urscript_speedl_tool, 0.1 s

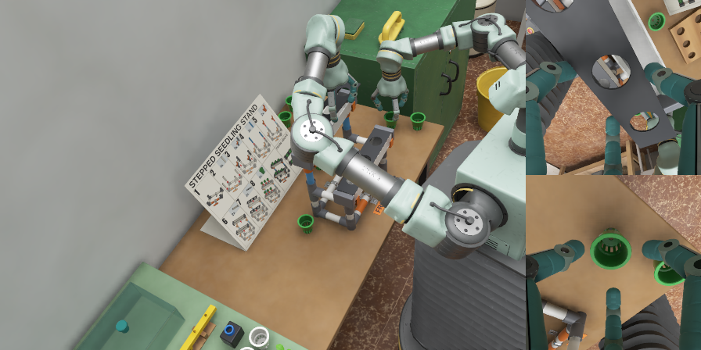R 204 1245 1287, 0 100 0, 90 -1 -43, 66, tips 0 -41 146, 35 21 147, -35 20 146. L 9 951 1034, 1 100 -1, -79 1 61, 77, tips 0 43 149, 42 -26 148, -41 -24 148. Base. Camera 1329, -15 75 64, 98 20 0

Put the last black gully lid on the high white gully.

speedl(in_tool([0.000, 0.000, 0.000, 0.00, 0.00, 0.00]), a=5) # right
rq_move(137) # right
set_thumb([0.000, 0.000, 0.000]) # right
set_index([0.000, 0.000, 0.000]) # right
set_middle([0.000, 0.000, 0.000]) # right
speedl(in_tool([-0.017, 0.030, 0.110, -0.01, -0.01, -0.08]), a=5) # left
rq_move(144) # left
set_thumb([0.000, 0.000, 0.000]) # left
set_index([0.000, 0.000, 0.000]) # left
set_middle([0.000, 0.000, 0.000]) # left
set_base([0.000, 0.000, 0.00])
